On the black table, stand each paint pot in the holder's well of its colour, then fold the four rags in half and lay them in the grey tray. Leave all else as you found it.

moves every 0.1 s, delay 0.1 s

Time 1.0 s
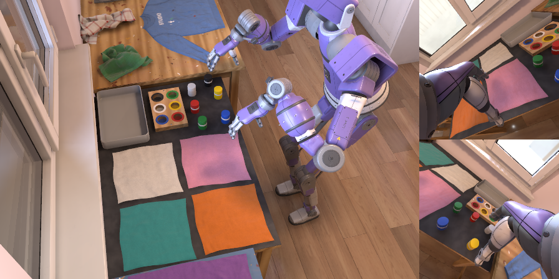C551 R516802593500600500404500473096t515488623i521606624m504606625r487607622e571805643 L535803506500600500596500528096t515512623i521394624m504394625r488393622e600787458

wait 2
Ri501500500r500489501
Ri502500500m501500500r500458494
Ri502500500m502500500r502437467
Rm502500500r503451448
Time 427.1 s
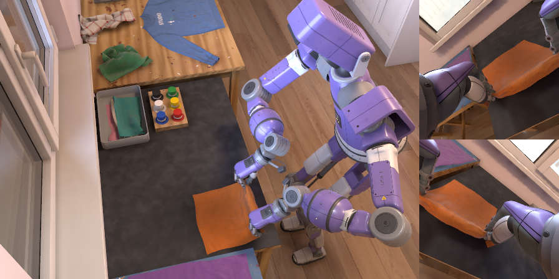C551 R531831464499600500402499480000t514538624i521549625m504546625r487547621e545793543 L540831419497600500598503521000t514464626i522451625m504454625r487453621e621757380

R486467497 L486467498500500499500
R486467497 L486467498
R486467497e488482493 L486467498
R486467497500500499500e486477494 L487467498
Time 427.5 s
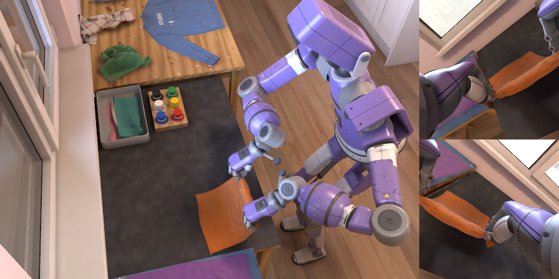C551 R525817462499600500402499480000t514538624i521549625m504546625r487547621e540787540 L534817418498600500598502521000t514464626i522451625m504454625r487453621e619754379

R487467498e482471496 L488467499
R487466499e479464499 L487466500
R487466500e479459501 L487466500500500499500
R488466501e482458502 L488466501
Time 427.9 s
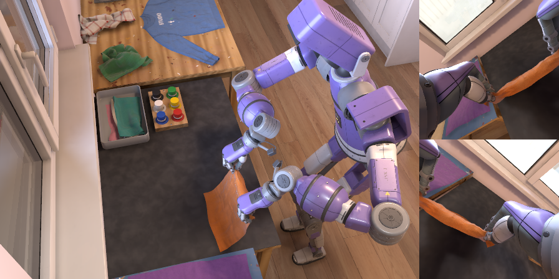C551 R520805462500600500402500480000t514538624i521549625m504546625r487547621e535778539 L530805418498600500598502521000t514464626i522451625m504454625r487453621e616752379

R488465502e484457503 L489465501
R489466502e487457504 L489466502e487490501
R488465503e489456506 L489466503
R487467507e492457511 L487468508
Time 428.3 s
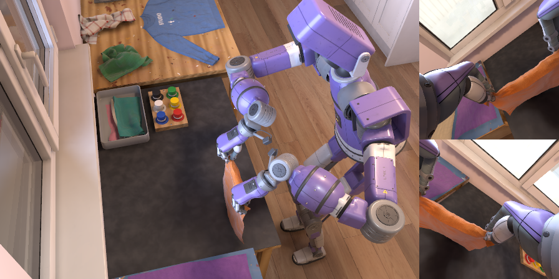C551 R516791462500600500402500480000t514538624i521549625m504546625r487547621e528760540 L525791419499600500598501520000t514464626i522451625m504454625r487453621e611749380

R485471513e494461517 L485471513
R483476519e496473522 L483476519
R482483525e498486526 L483483524
R482489529e499495530 L482488529
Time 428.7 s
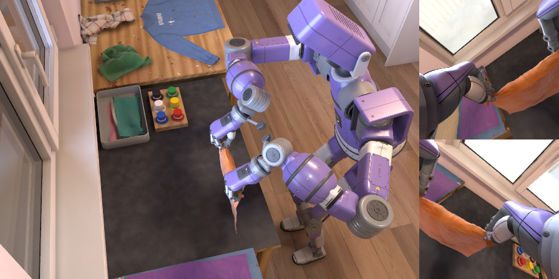C551 R510779467500600500402500480000t514538624i521549625m504546625r487547621e525745546 L519779423499600500598501521000t514464626i522451625m504454625r487453621e602746382

R482493531e501498531 L482493531
R483497532e502501532 L482498532
R483496532e503500532 L482496532
R483499533e504501530 L483499532
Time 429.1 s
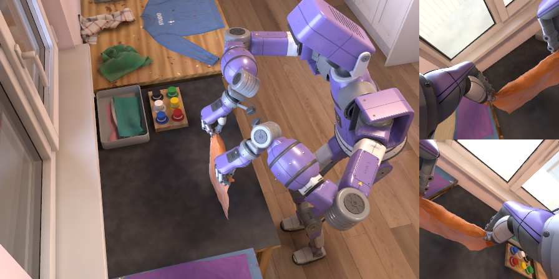C551 R502775481500600500402500480000t514538624i521549625m504546625r487547621e526744562 L511775437499600500598501521000t514464626i522451625m504454625r487453621e584745389

R483498533e506501531 L484498532
R484498532e507501529 L484498532
R484500532e508501529 L484499533
R484501533 L483501533
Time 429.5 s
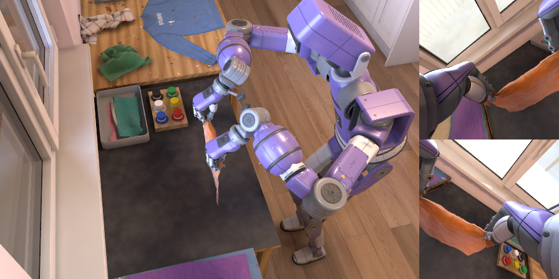C551 R496774493500600500402500480000t514538624i521549625m504546625r487547621e528744571 L505774449499600500598501521000t514464626i522451625m504454625r487453621e575745396

R484499533 L483499533
R484500533 L484500532
R484500532 L485499532
R485500531 L485500531
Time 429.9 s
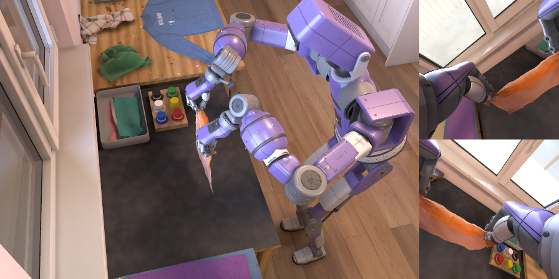C551 R488774508500600500402500480000t514538624i521549625m504546625r487547621e533745585 L498775464500600500598500521000t514464626i522451625m504454625r487453621e562745409

R486500529 L485500529500500501500e483496525
R487500526 L487500525e486496522
R489500522 L489500521e489497519
R492501517 L492501517e491499516
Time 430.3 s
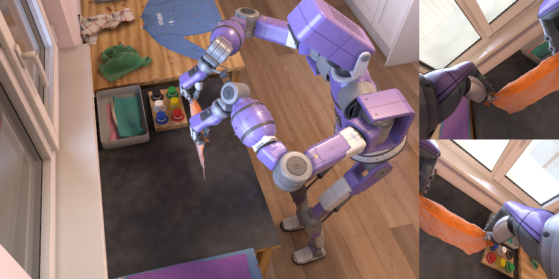C551 R483774520500600500402500480000t514538624i521549625m504546625r487547621e537745592 L492774475499600500598501521000t514464626i522451625m504454625r487453621e556743419

R494499513 L493499513
R496500509 L496500509
R497500506 L497500506
hold
